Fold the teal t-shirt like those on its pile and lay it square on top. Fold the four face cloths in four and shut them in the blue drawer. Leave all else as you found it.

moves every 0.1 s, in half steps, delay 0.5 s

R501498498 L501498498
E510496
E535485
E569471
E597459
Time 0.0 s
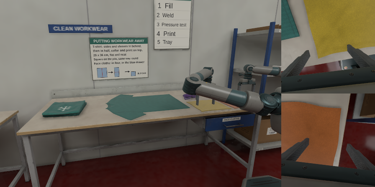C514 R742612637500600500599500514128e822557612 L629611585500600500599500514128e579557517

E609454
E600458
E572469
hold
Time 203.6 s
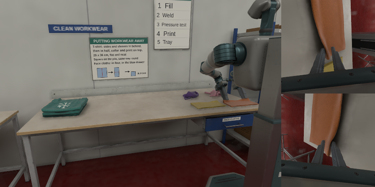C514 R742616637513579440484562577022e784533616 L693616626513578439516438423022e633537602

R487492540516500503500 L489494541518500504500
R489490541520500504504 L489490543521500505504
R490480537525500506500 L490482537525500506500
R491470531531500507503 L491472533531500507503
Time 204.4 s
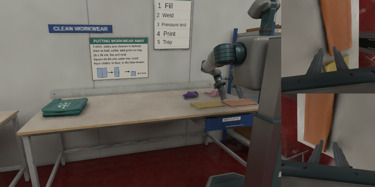C514 R740615646510586450483551584033e784530616 L691615636510586451517450415033e634533603

R497448505521500507500 L497446503522500503500
R498458502515500505500 L498458500516500503500
R498474500 L498474500
R498486500504500501500 L498486500504500501500
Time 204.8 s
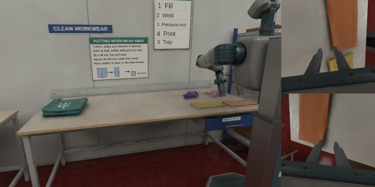C514 R739607650507595469481532593039e793523613 L690608640506595469520468407039e623521607

hold
hold
hold
hold
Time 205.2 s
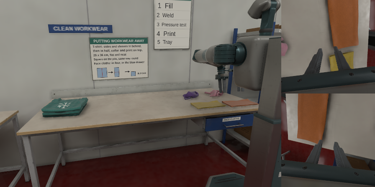C514 R738600651504598480480521596039e799519609 L690600641505598480520479404039e619513607

L499498496
R498498498500500500503 L497498497500500500503
R491494502502500500500 L485494501502500500500
R484488509 L472488504
R472480516504500501500 L453480510504500501500
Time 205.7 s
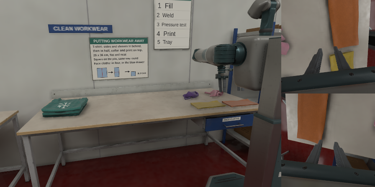C514 R738600652504598480480520596039e799519609 L690600642505598480520479404039e618513607

R464472523506500501504 L435474515506500501504
R455466529508500502500e479496514 L416466519508500502500e435470496
R450462534510500500503e459486528 L405462520510500502503e426464492
R443460537510500500500e454482531 L397460523510500502500e422466491
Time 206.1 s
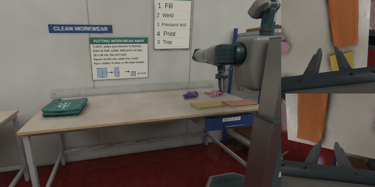C514 R738599652503598480480520596042e798519610 L688599642504598481520480404042e617512608

R442458541510500500503 L394458524510500502500e425468488
R442458541510500502500 L394460524508500502500e426472484
R442460539510500502500 L396458525508500502505e427472480
R442458539510500502500 L397460523508500502500e429474478
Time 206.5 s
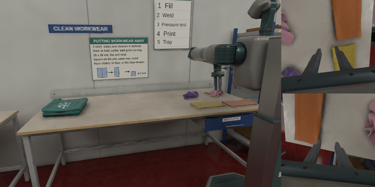C514 R731594657503599484480516597049e794518613 L676594645504599485520484403049e606507607

R442460539510500502505 L394458524509500504503
R442458539510500502500 L394460524509500504500
R444460539512500503500 L396460525509500504500
R447462536510500502500 L403462522510500502500
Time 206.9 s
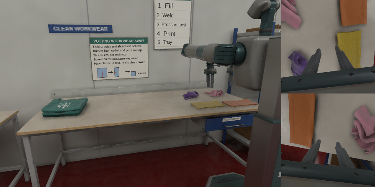C514 R721588665502599490480511597052e786514618 L658588650503599490520490403054e592501604

R454466531510500502503 L414466518508500502503e454480478
R462472524 L432472514506500501500
R472478516506500501500 L451480510
R484486509 L471488504502500502500
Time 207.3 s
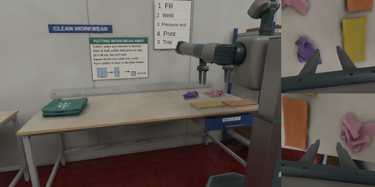C514 R712581672501600495480505598057e778511622 L641581655501600496520495402057e579496600

hold
L496496499
L500498498502500500500
hold
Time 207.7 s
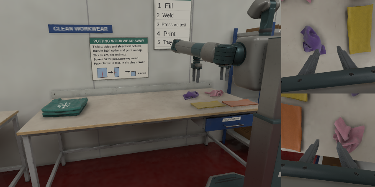C514 R705577677500600499480501598060e772509624 L628576658501600499520499402060e572493596

hold
L498498498
hold
hold
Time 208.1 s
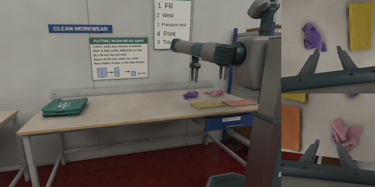C514 R704576678500600500480500598060e772509625 L627576659500600500520500402060e571493596

L500498500
hold
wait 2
L497500497500504500500
L495500497500510500497
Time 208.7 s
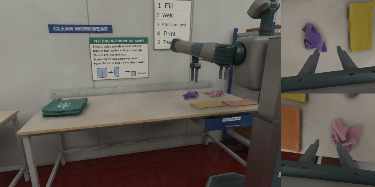C514 R704576678500600500480500598060e772509625 L627576659500600500520500402060e571493596

L491500496500518500500
L489500495500524500500
L485502495500530500500
L482504496500536500497
L482506496500538500500
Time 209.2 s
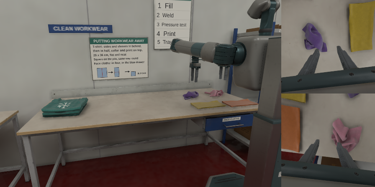C514 R704576678500600500480500598060e772509625 L627576659500600500519500402060e571493596

L482508496500540500500
L484512497500540500500
L484514499500540500497e496514499
L484516499500538500500e495512497
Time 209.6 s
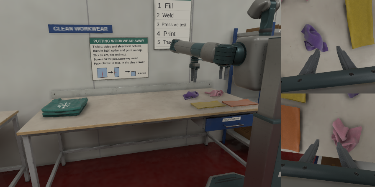C514 R704576678500600500480500598060e772509625 L625577659500600500505500400054e569494595

L484518499500538500500e496516499
L486520497500538500500e496518499
L486524497500538500496
L486526497500538500500
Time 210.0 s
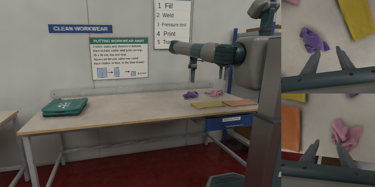C514 R704576678500600500480500598060e772509625 L622578659500600500481500402051e567496595

L488528499500540500500
L488528499502540500500
L490530500502540500496
L490534500500538500500
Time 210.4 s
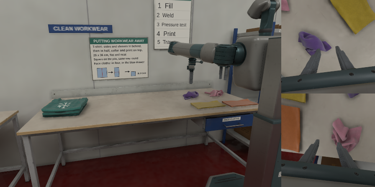C514 R704576678500600500480500598060e772509625 L619582659500600500460500409047e566498594

L492534500500538500500
L492538500500538500500e505524503
L492540500500538500496
L492540500500540500500
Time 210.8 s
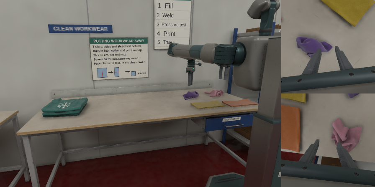C514 R704576678500600500480500598060e772509625 L617587659500600500439500420043e565502594

L494542501500540500500
L494546501502540500500
L493548503502538500497
L493550503500536500500
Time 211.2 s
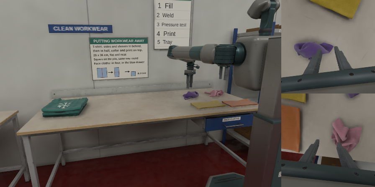C514 R704576678500600500480500598060e772509625 L616593660500600500423500436039e565506594

L495556503500534500500
L496566507500528500500e521542507
L496574507502522500500e525548509
L498568508502516500500e527544510
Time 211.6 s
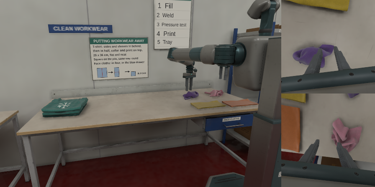C514 R704576678500600500480500598060e772509625 L615601660500600500410500456036e565511594

L499556506
L499532504500506498500
hold
hold
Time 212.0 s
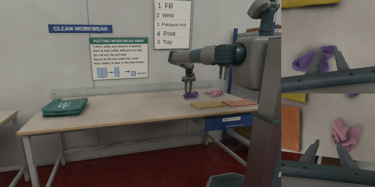C514 R704576678500600500480500598060e772509625 L614611662500600499403499474036e568518595

L498498498502500500500
hold
hold
hold
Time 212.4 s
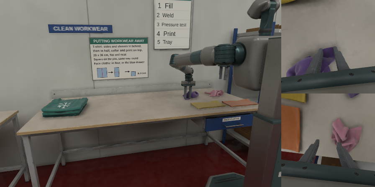C514 R704576678500600500480500598060e772509625 L614620663500600499402500480036e570523596

L498500498
L498502498
L500506498
L500506498
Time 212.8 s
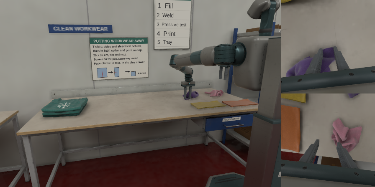C514 R704576678500600500480500598060e772509625 L614621663500600500402500480036e570523596

L500508498
hold
hold
L499504496
L501504496500500500495
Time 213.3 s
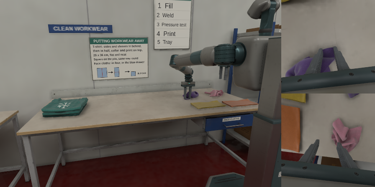C514 R704576678500600500480500598060e772509625 L614621663500600500402500480036e570523596

L504504499
L506506499498500502495
L509506498
L509504498500500502495
L511504498500500500500
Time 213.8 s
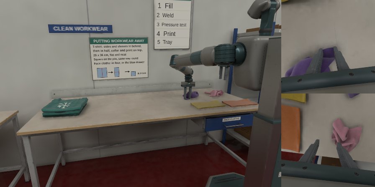C514 R704576677500600500480500598060e772509625 L614621663500600501402500480035e570523596

L509504498500500500495
L511506498
L511506498500500500495
L511504498
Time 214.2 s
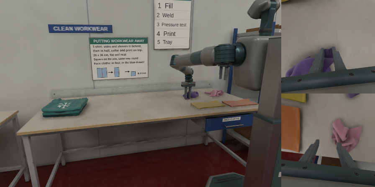C514 R704576677500600500480500598060e772509625 L615621663500600500402500480021e571524596

L509504498498500500497
hold
L505506497498500500497
L505506497500500500500
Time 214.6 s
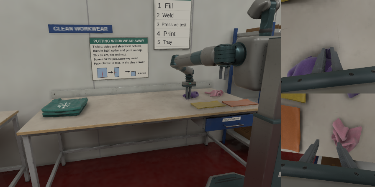C514 R704576678500600500480500598060e772509625 L616621664500600500402500480011e572524597

L503504497
hold
hold
L501504496500500500505
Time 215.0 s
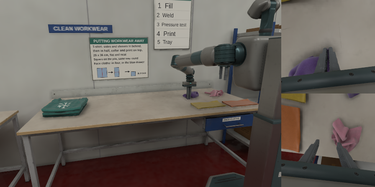C514 R704576678500600500480500598060e772509625 L617621664500600500402500480004e573524597

hold
hold
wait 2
L499490496
L498478491
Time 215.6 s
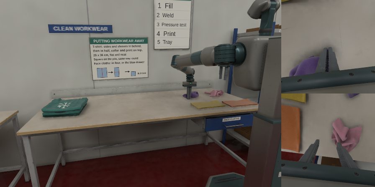C514 R704576678500600500480500598060e772509625 L617621664500600501402500480005e573524597

L496458489
L494438489498500500500
L494416489
L494404489e483446494
L496398491e485442495
L497398493e492442498
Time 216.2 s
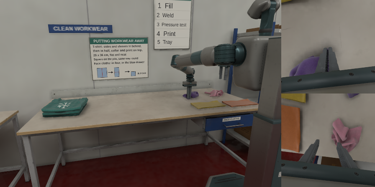C514 R704576678500600500480500598060e772509625 L617620664500600500402500480005e571522596

L503398497e500444500
L506396499
L512398501
L516398501
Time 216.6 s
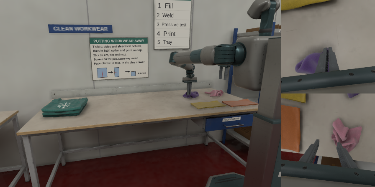C514 R704576678500600500480500598060e772509625 L616606662500600500402500480005e567513595

L522398503
L524398503e525452507
L528398502e531448509
L528398502e531448507
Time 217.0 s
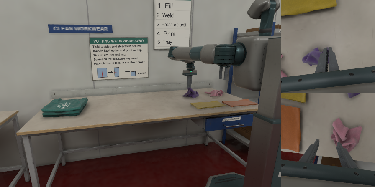C514 R704576678500600500480500598060e772509625 L617589662500600500402500480005e566503595

L528398502e535448508
L528400502
L528400502
L529400500
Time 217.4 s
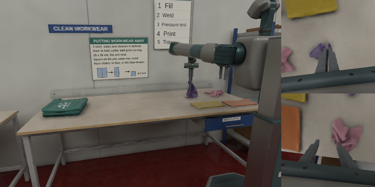C514 R704576678500600500480500598060e772509625 L620572663500600500402500480005e569495595

L529402498
L533400497e546452506
L535402497e550452505
L537402498e554450504
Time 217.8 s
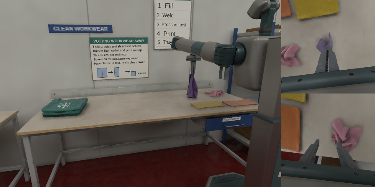C514 R704576678500600500480500598060e772509625 L625555664500600500402500480005e574485596

L535412497e553458503
L531422497e551464503
L523438497
L517454496
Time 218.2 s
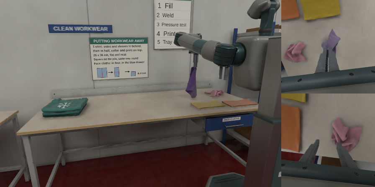C514 R704576678500600500480500598060e772509625 L631538664500600499402500480005e580477596

L509472496
hold
R498498498
hold
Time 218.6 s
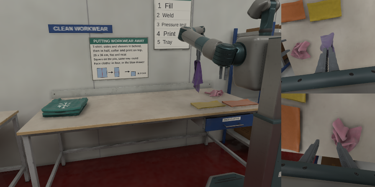C514 R704576678500600500480500598060e772509625 L637524664500600499402500480005e588470596

hold
hold
hold
hold
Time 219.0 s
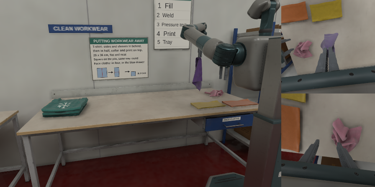C514 R704576678500600500480500598060e772509625 L639519664500600499402500480005e590468596

hold
hold
hold
hold
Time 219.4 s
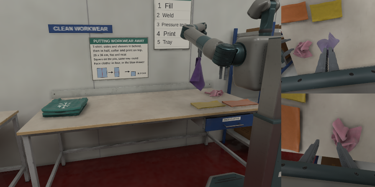C514 R704576678500600500480500598060e772509625 L639519664500600499402500480005e590468596

hold
hold
hold
hold
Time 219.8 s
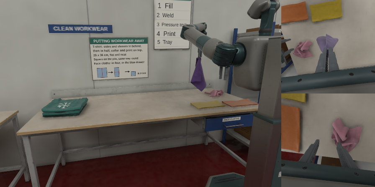C514 R704576678500600500480500598060e772509625 L639519664500600499402500480005e590468596

hold
hold
hold
hold
